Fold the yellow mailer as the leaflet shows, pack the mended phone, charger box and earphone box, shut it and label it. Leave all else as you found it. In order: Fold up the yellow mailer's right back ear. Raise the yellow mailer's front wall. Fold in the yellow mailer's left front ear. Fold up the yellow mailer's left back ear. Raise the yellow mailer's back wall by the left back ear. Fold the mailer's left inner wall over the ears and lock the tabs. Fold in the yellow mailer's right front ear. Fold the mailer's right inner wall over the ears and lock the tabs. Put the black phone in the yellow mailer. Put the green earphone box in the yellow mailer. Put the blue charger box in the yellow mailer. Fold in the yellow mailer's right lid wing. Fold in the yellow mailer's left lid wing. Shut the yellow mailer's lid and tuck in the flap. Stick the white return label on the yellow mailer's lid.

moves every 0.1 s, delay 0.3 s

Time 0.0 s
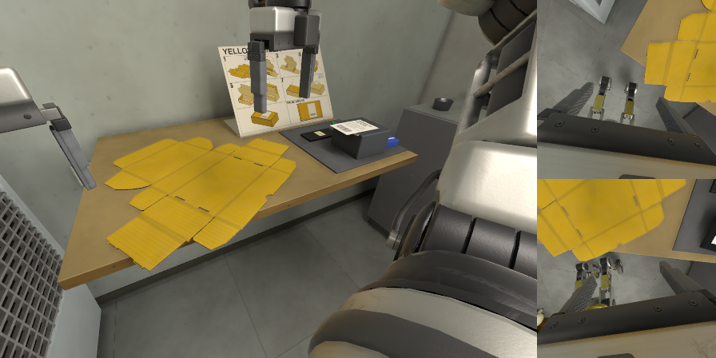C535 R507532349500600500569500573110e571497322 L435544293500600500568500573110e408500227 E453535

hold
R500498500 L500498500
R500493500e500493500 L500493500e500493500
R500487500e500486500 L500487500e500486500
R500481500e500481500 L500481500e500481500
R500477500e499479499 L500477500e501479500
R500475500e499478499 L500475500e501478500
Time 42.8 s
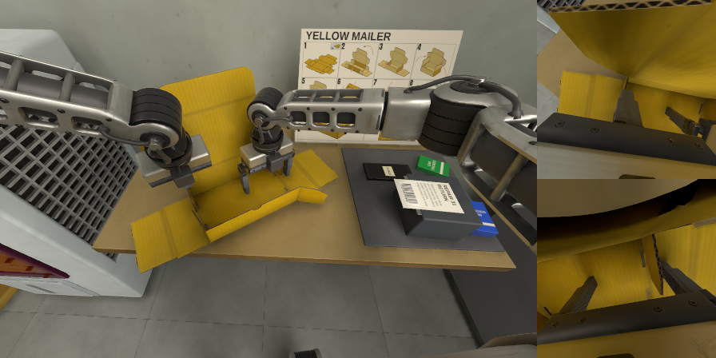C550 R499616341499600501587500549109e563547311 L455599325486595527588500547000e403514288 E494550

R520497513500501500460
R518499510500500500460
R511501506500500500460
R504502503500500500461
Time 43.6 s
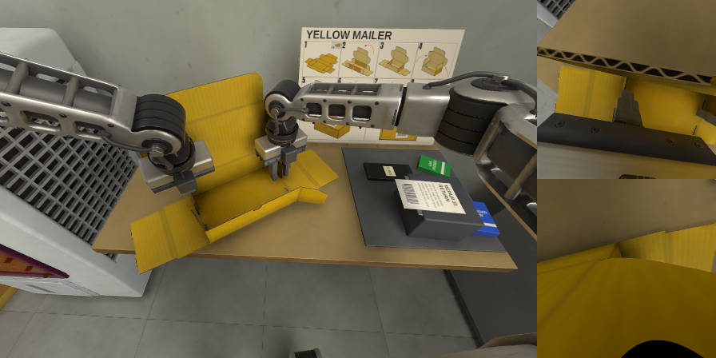C550 R507615345500600500588500548008e569546310 L457600323486596526588500547000e404514287 E494550

L469508475491500495540
R501515500 L469520473492500494540
L473526474493500493540e467525468
L476531476494500492540e471529468
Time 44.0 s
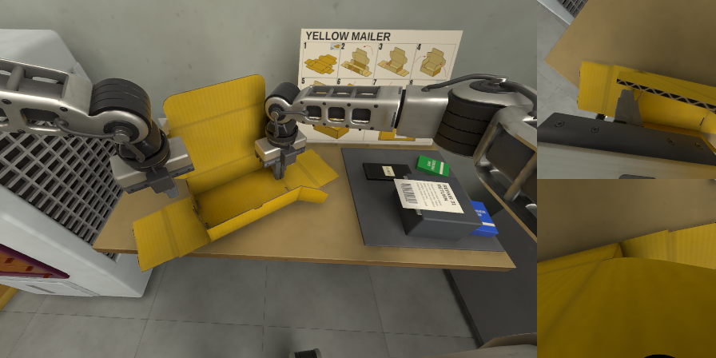C550 R506616346499600502588500548002e568546311 L448597316492599515588500547000e395513281 E494550

L480533479495500492530e477530470
L489531488e489523485
L498526499e500514502
L505515505e506508510
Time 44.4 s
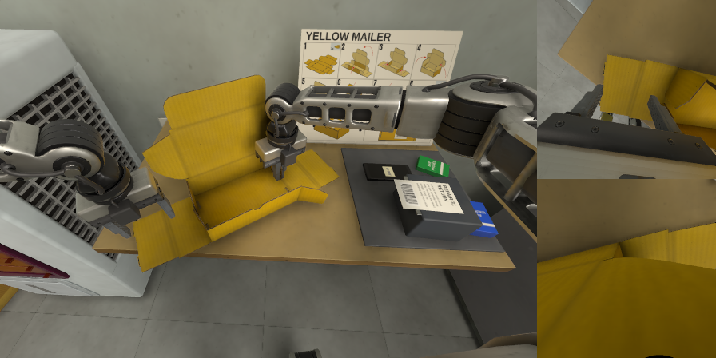C550 R507616346499600502588500548002e569547311 L437608304504600505588494547080e381523267 E494550

L508505506
L511504508
L513502509500500498500
L512497509502501496500
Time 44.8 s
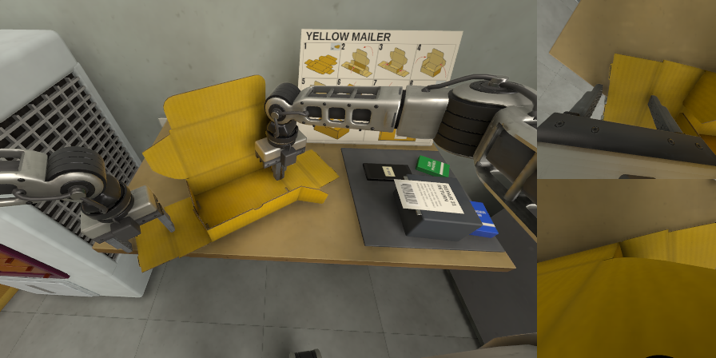C550 R507616346499600502588500548002e569546311 L436616303504600503588495548081e379529265 E494550

L509491508503501494500
L510482508505500491500
L513475509506500490500
L518471512506501489500
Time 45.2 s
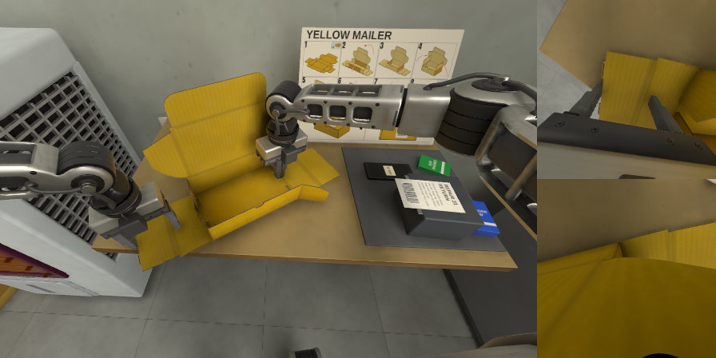C550 R507615346499600502588500547002e569546310 L439615304505600503588494547081e381529268 E494550

L519472513506501489500
L506485506506501490500
L488503496505501492500
L477524490503500494500e487511468
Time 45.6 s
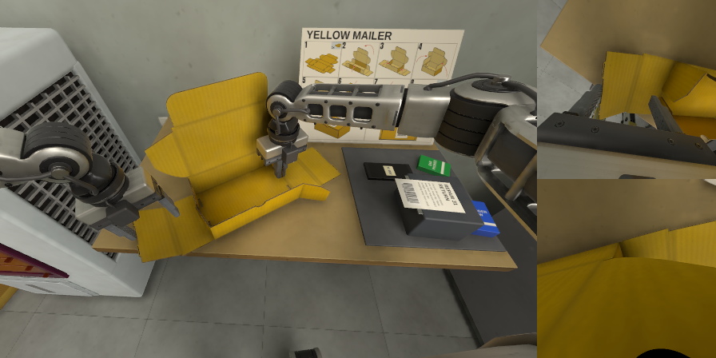C550 R507615347499600502588500547002e569546311 L442604305516598508586482547082e378527263 E494550

L479536489502500496500
L488526494
L495510499
L499501502
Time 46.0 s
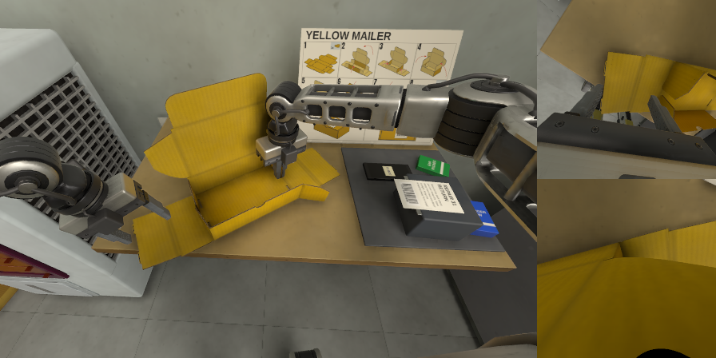C550 R507616346499600502588500547002e569547310 L437609303525596513584472546080e373530252 E494550

hold
L499501502499500501500
L501500502497500506500
L504498503494499511500
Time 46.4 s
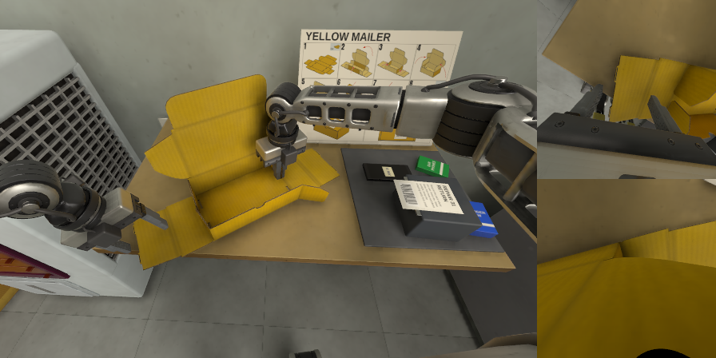C550 R507616346499600502588500547002e568546310 L435613301526596514584470545079e372533249 E494550

L506496503493498513500
L505498503493498512500
L503508502495499507500
L503518502498500503500
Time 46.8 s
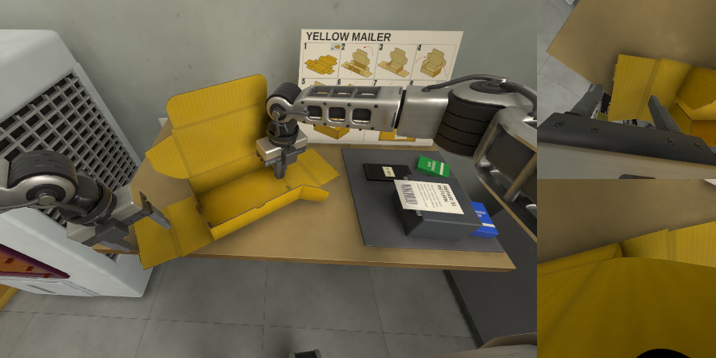C550 R507616346499600502588500547002e569546310 L436613302515598509586483548080e374531255 E494550

L505515503
L508506505e507499511
L511503507
L514502509
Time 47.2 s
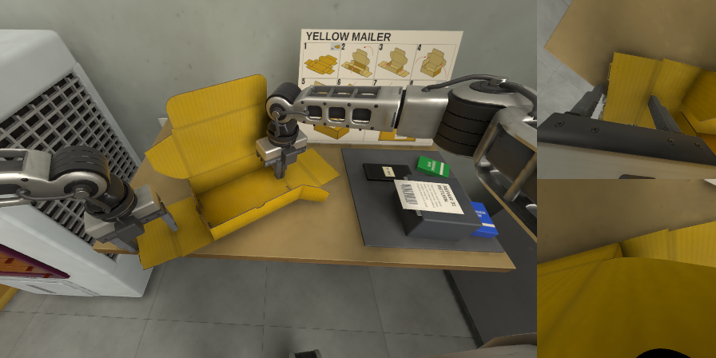C550 R507616346499600502588500547002e569546310 L438616302505600503587494549080e379531265 E494550

L510497508502500496500
L510491508504500492500
L512482509505501490500
L515475510506501489500
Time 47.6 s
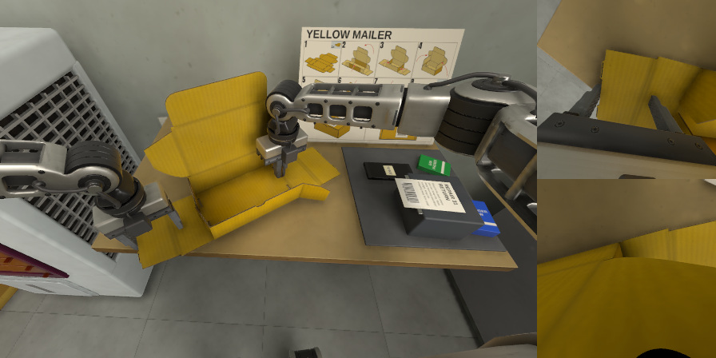C550 R507615347499600502588500547002e569546311 L440615304503600502587497550082e382529270 E494550

L519472513507500489500
L518475513507500489500
L501487502505500491500
L483501492504500494500
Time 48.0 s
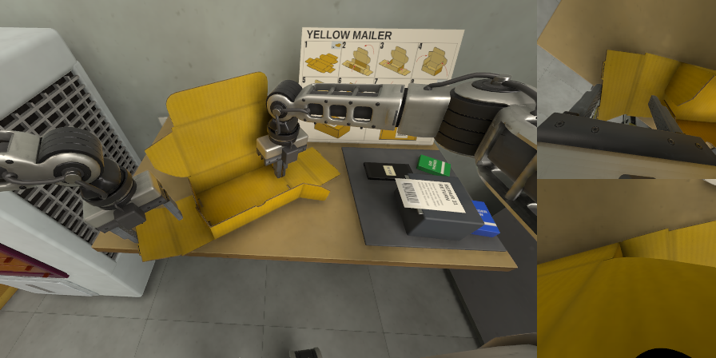C550 R507615347499600502588500547002e569546311 L443607305514599508586485549080e379528265 E494550

L476522488502500496500e486510468
L479535489501501497500e491511478
L487526494
L495510498
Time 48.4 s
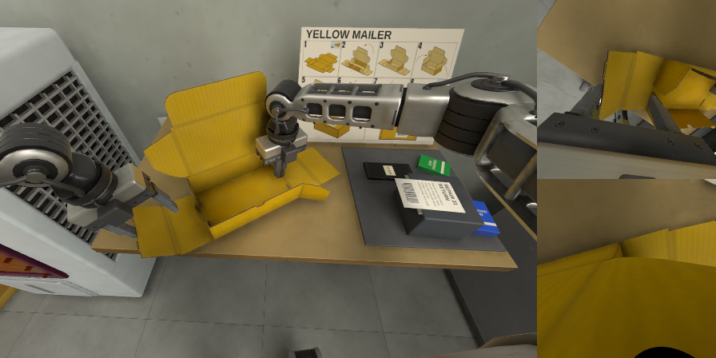C550 R507615346499600502589500546002e569546310 L441604304524596514584473547080e375529256 E494550

hold
hold
hold
hold
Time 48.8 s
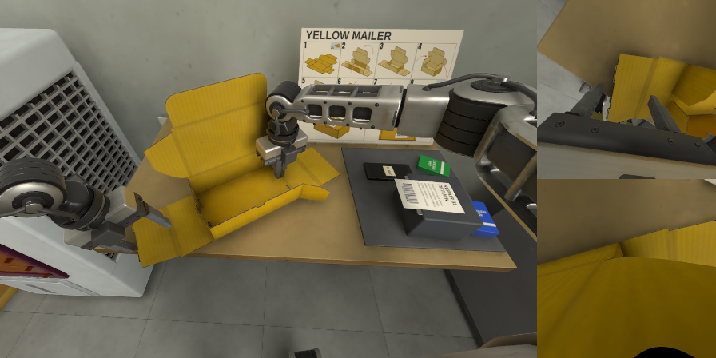C550 R507616346499600502589500547002e569546310 L437613302525596515583471547080e372532250 E494550

hold
L500500502
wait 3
L507500505501499498500
L513499508502499496500
L510497507504500494500
L504494504505500491480
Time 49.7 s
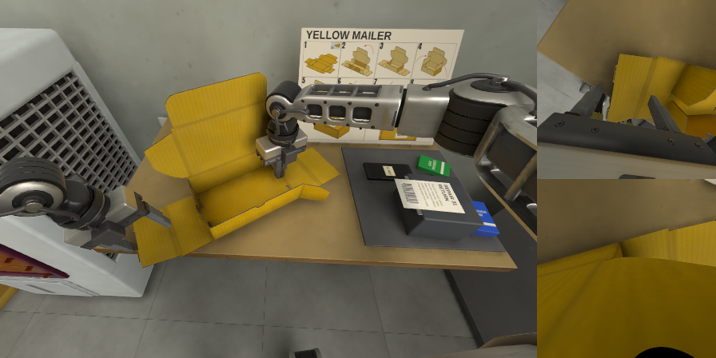C550 R507616346499600502589500547002e569546310 L437612302526596515583470547080e373532251 E494550

L502493503506500489500
L505494504506500489468
L508498505505500491500
L508501505504500492485
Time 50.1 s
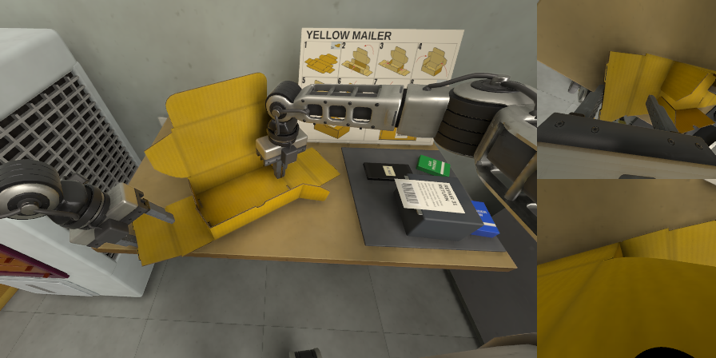C550 R507616347499600502589500546002e569546310 L440610304535591521579459545061e372533249 E494550

L502504503503500495500
L497506500501500498475
L497504500
L499498501499500501500
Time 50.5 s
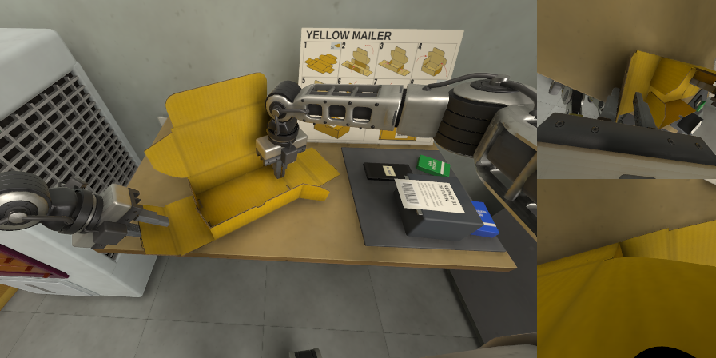C550 R507616346499600502589500546002e569546310 L443609305547584527573446542026e371534244 E494550

L503486503497500504500
L508474506495500507500
L516467511495500508500e508484528
L524467515496501506500e512481536
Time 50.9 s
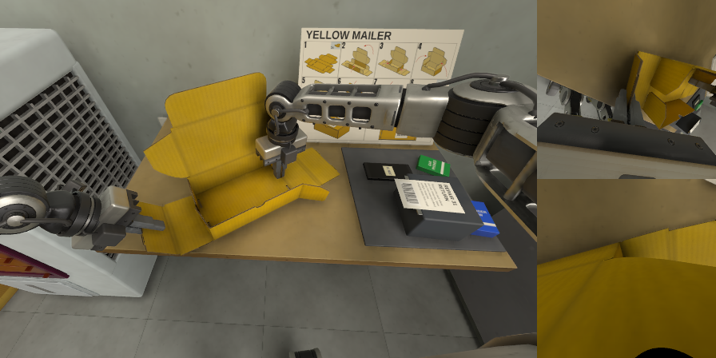C550 R507616346499600501588500547002e569546310 L443609305547584527573446542002e370535243 E494550

L532477519499501500500
L536486522503500495540
L539492523504500492540
L539493523505500491540
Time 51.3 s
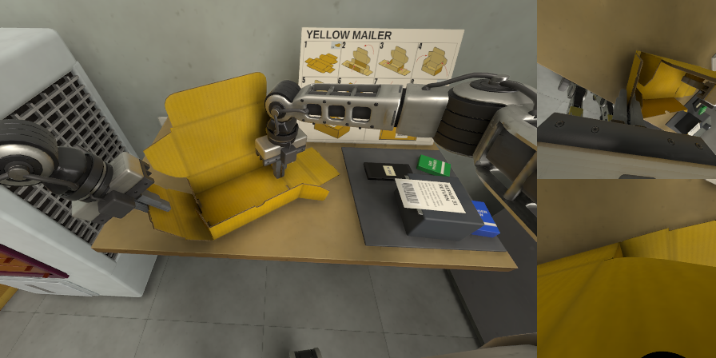C550 R507615346499600502588500547002e568546310 L450595309538590522578457544002e374528253 E494550

L534494521503501494519
L529498518
L522505514499500502500
L514511510497500506500
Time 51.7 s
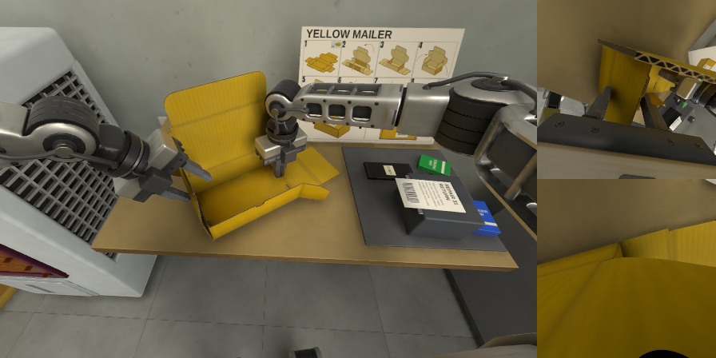C550 R507615346499600502588500547002e569546310 L466590318547584527573446542060e380527266 E494550

L502514504496500509500e515494517
L492516498495500510460e508495509
L490514497496500506460e503499503
L495508500499501501471
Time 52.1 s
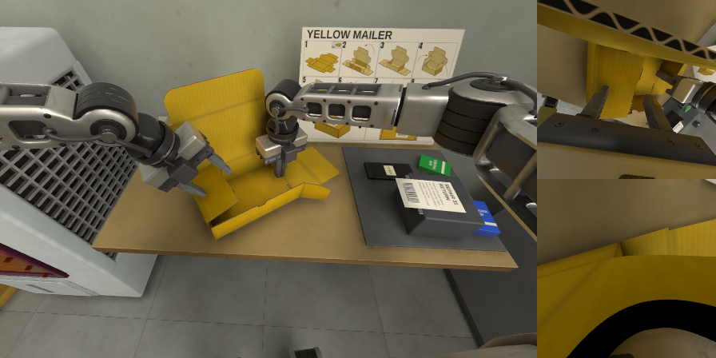C550 R507615347499600501589500546002e569546311 L473592322539589522577455544060e388525277 E494550

hold
hold
hold
L500502502497499506500
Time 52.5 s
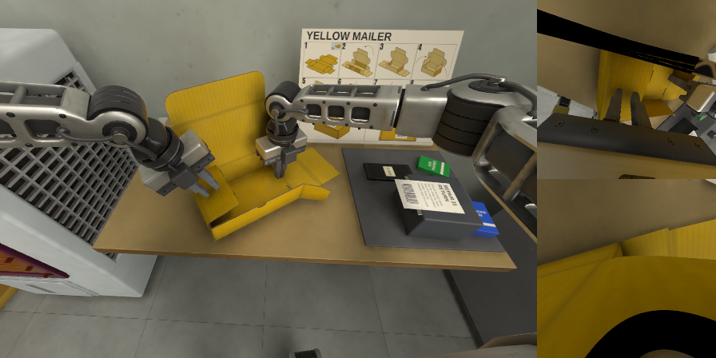C550 R507616346499600501589500547002e568546311 L470596320532593518581463546016e391524279 E494550

L497499499493499513496
L491500495491499515500
L485501493490499516533
L483501492490500516500
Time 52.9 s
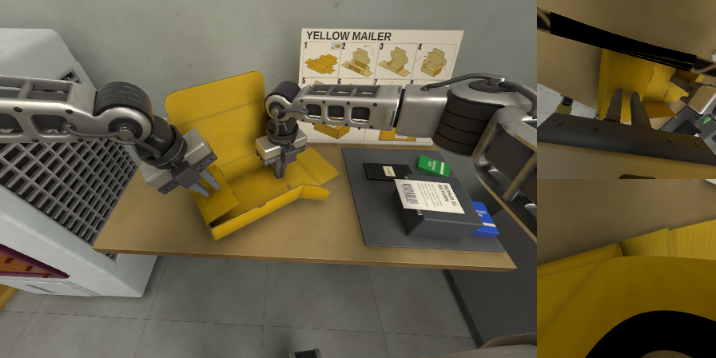C550 R507616346499600501588500547002e568546310 L470596320526595515583470547012e392523281 E494550

L485502493492500516540
L490508498498500515535
L496514504504501515528
L502519509510501513500
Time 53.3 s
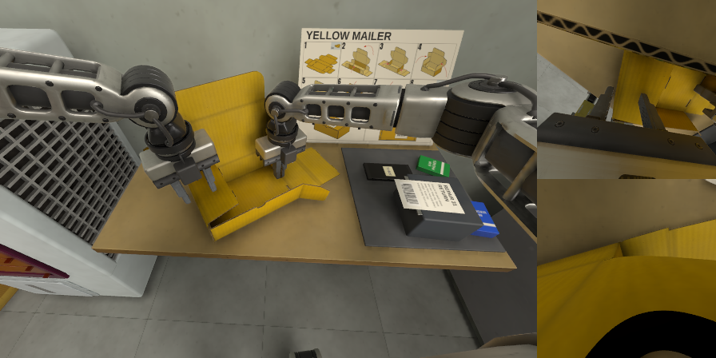C550 R507616346499600501588500547002e568546310 L464596316502600502586497550057e399519286 E494550

L505522512514501511475e529499515
L501523510515502510500
L495520507516502509466
L491515505517500507500
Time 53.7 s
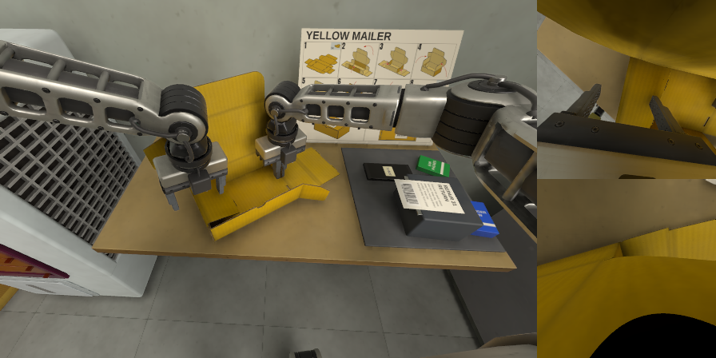C550 R507616346499600501588500547002e568546310 L463601318482598511586510550083e409517292 E494550

L489509505517498505479
L490506506516500503500
L494506508515503501491
L494506507509502501500
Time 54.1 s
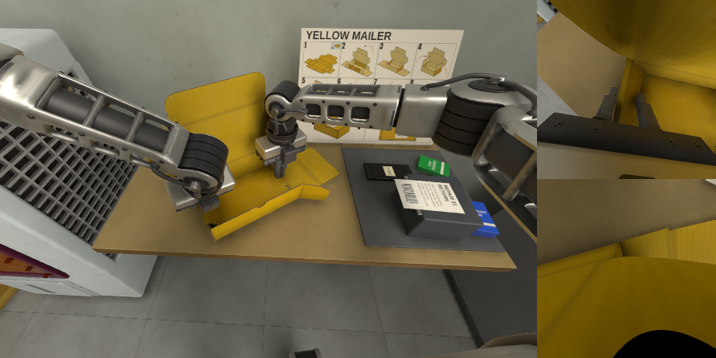C550 R507616346499600501588500547002e568546310 L461608320470589534585508552022e417518296 E494550

L496507506
L497512504
L497517504499499500497e499516502
L497519503e495520501
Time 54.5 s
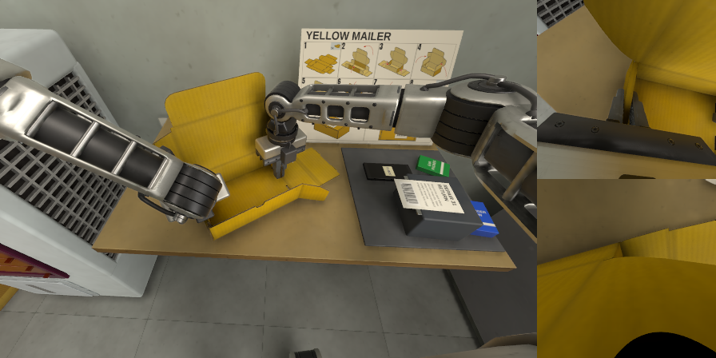C550 R507616347499600501588500547002e568546311 L459608321472582550587499550011e417519296 E494550

L498519502e496520501
L497518501e496516500
L497517500498499499503
L496516499498499499497
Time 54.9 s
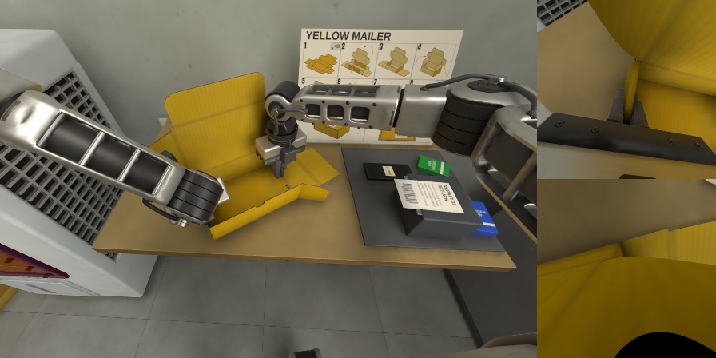C550 R507616347499600501588500547002e568546311 L458611322471581551587500550010e417522297 E494550

L495517499
L494515499499499501496
L494514499
L496512501
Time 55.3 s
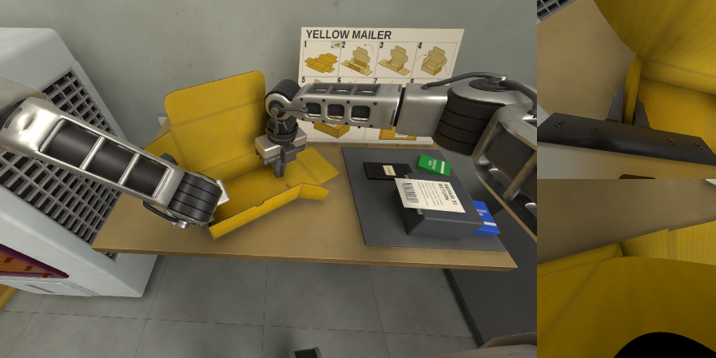C550 R507615347499600501588500547002e568546311 L458612322472582550587499550009e415525296 E494550

L498510502
L499510503
hold
L499510503501499501500
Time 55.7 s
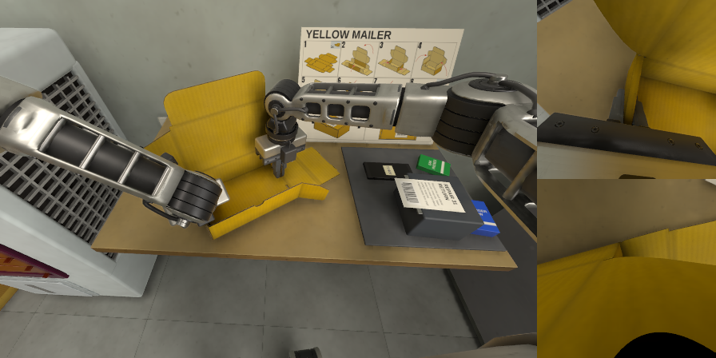C550 R507615347499600501588500547002e568546311 L458612322472583549587499550009e415525296 E494550

hold
L498510503501499501504
hold
L498510503501499501495
L498510503501499502496
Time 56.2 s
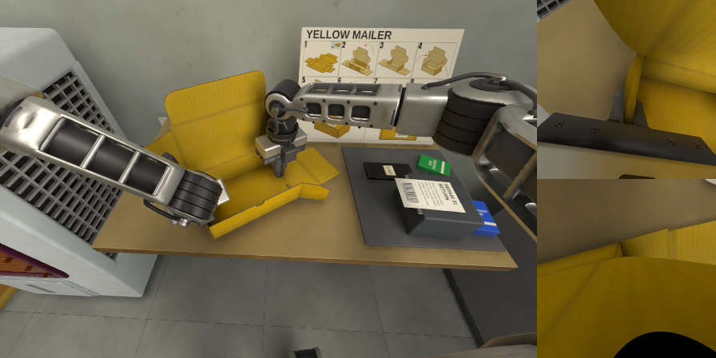C550 R507615347499600501589500547002e568546311 L459612322472583549587499550009e416525296 E494550

L498511503
hold
hold
L498516503
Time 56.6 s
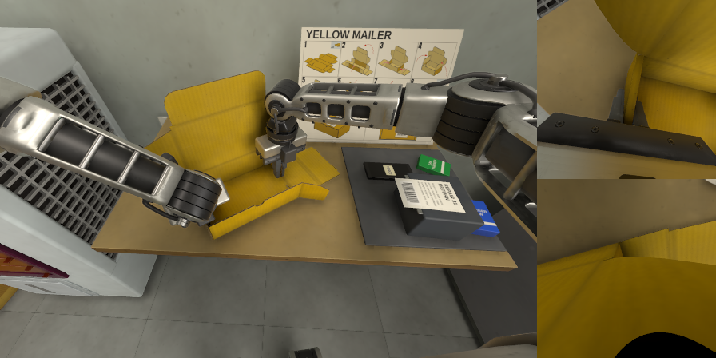C550 R507615347499600501588500547002e568546311 L459613322473583549587499550010e415525296 E494550

L497520503
L497523502
L496525502
L495526501
L494527501
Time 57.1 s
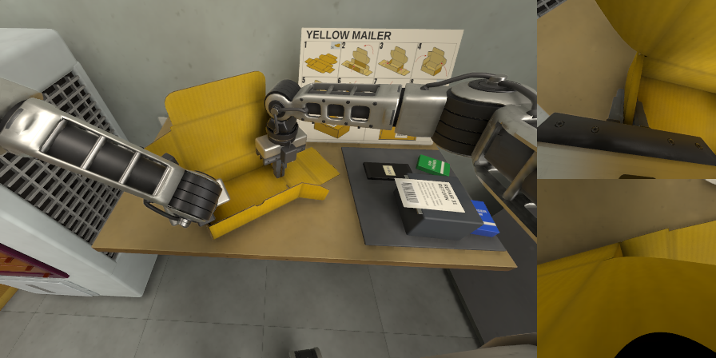C550 R507615347499600501588500547002e568546311 L459613322473583549587499550010e415525297 E494550

R500502503499500500500 L499502503500500500500
hold
hold
hold
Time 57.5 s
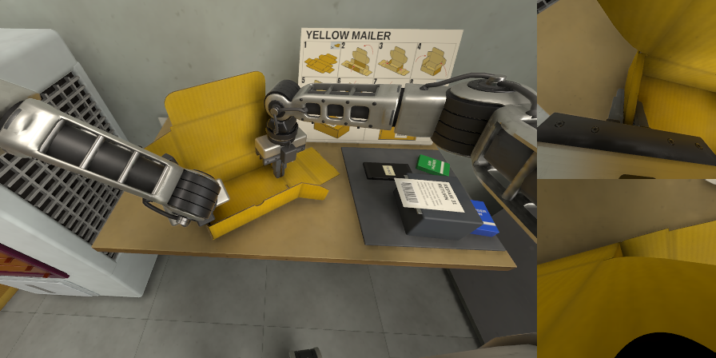C550 R507615347499600501588500547002e568546311 L459614321475585546587499550010e414525296 E494550

hold
R502510498499498499500 L499501500505499504500
R504516497498496499500 L499500500507499506500
R504517497498496499500 L499506500
